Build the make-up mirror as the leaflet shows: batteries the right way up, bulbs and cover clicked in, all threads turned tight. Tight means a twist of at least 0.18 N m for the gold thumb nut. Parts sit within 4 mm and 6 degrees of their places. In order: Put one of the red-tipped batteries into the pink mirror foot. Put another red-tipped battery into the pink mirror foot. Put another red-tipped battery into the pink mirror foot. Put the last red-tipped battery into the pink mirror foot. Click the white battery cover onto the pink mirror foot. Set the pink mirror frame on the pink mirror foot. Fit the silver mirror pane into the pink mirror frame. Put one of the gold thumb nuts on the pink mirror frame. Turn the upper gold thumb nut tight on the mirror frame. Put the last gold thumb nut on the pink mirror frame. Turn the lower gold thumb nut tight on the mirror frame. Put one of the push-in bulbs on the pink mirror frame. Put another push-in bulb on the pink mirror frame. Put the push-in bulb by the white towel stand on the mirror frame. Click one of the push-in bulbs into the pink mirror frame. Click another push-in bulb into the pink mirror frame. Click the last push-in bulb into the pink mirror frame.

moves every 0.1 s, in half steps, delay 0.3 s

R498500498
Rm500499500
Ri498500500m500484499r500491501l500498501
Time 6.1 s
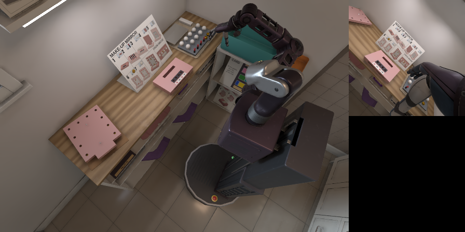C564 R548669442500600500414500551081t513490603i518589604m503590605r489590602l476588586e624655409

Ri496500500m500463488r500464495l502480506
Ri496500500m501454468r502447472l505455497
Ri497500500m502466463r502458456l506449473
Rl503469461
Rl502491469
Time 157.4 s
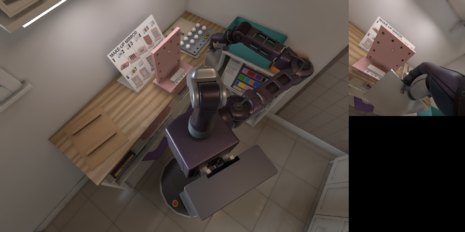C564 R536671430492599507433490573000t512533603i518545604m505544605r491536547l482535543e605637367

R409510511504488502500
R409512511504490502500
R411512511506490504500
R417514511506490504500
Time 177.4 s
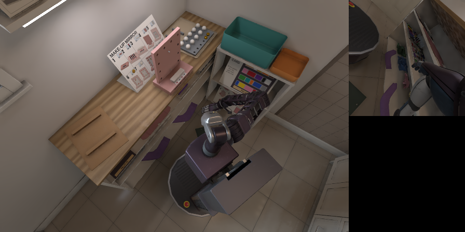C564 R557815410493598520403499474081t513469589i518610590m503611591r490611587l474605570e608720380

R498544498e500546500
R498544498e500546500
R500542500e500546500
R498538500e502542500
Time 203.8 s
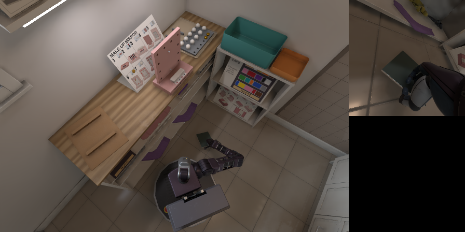C564 R564926374506596472479529593006t514526590i515552592m506538552r491535547l482535543e602838323

R507476468482500495500
R509476469480500496500
R509478467480500496500
R507478464482498497500
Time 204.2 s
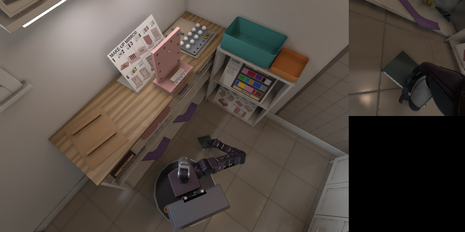C564 R566921367510591459480542588006t514526590i515552592m506538552r491535547l482535543e604831327

R507478462482498497500
R509480461482500495500
R511480459480500494500
R509482461482500497500
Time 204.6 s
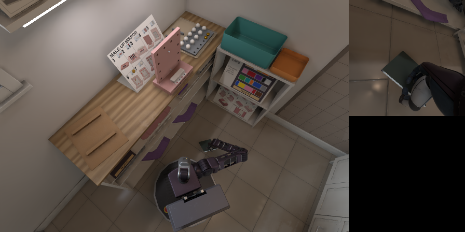C564 R567917360512585449480553583006t514527590i515552592m506538552r491535547l482535543e606823329

R507484462484500497500
R507486468486500497500
R506490478490500497500
R503494488
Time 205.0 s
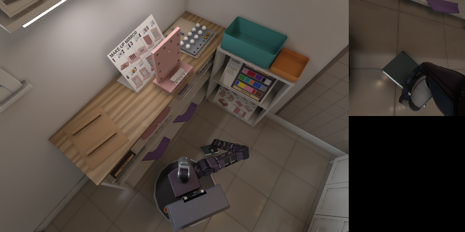C564 R569913351514577438482563575006t514526590i515552592m506538552r491535547l482535543e606817332

R500498496498500500500t501505498i502492495r500501500
hold
hold
hold
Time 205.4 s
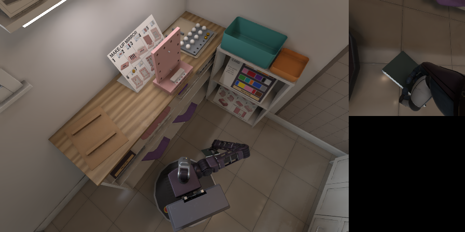C564 R570911348515574435483567572006t514526590i515551592m506538552r491535547l482535543e606815332

R500500500
Re500506494
Re501508486
R498500500e499510484
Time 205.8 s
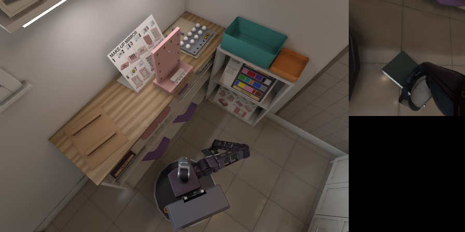C564 R570912348515574435483567572006t515526590i516551592m506538552r491536547l482535543e606815332

Re497512482
Re495510484
R500500500e493506485
Re491504485
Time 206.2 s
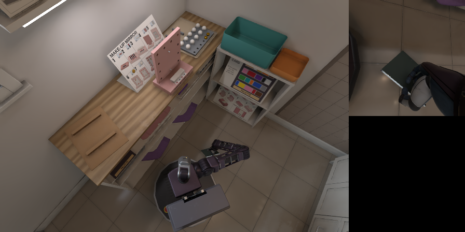C564 R570912348515574434483567572006t515526590i516551592m506538552r491536547l482535543e606817329

Re489502485
R500498500e489500487
Re493500491
Re494498496
